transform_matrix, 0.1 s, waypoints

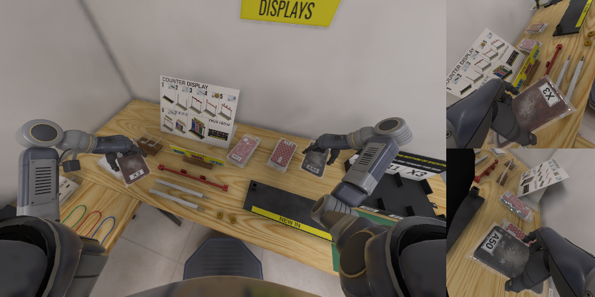R 462 -397 122, 0 0 -100, 55 83 0, 59, tips 15 -3 125, 15 98 126, 6 45 63, -10 43 56, -22 41 51. L 406 339 179, 0 1 -100, -60 80 1, 60, tips 14 6 124, 15 -94 125, 6 -45 63, -10 -42 56, -22 -42 51. Base. Head 0 53. Camera 107 0 655, 60 0 -80, 0 -100 0
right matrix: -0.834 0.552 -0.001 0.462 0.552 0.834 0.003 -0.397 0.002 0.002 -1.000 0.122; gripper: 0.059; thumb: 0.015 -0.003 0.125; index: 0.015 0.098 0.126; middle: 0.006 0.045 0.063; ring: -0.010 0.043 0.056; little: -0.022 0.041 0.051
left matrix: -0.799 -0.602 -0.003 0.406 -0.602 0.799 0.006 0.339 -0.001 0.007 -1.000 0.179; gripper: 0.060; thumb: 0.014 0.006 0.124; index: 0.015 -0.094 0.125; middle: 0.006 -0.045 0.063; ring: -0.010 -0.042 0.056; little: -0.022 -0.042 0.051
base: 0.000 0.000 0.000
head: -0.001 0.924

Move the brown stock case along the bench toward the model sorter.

right matrix: -0.834 0.552 0.000 0.462 0.552 0.834 0.002 -0.397 0.001 0.002 -1.000 0.123; gripper: 0.044; thumb: 0.015 0.005 0.126; index: 0.015 0.090 0.128; middle: 0.006 0.045 0.062; little: -0.021 0.041 0.052
left matrix: -0.872 -0.489 -0.003 0.381 -0.489 0.872 0.001 0.285 0.002 0.003 -1.000 0.179; gripper: 0.045; thumb: 0.014 -0.005 0.125; index: 0.015 -0.084 0.126; ring: -0.010 -0.041 0.058; little: -0.021 -0.041 0.052
head: 0.002 0.924
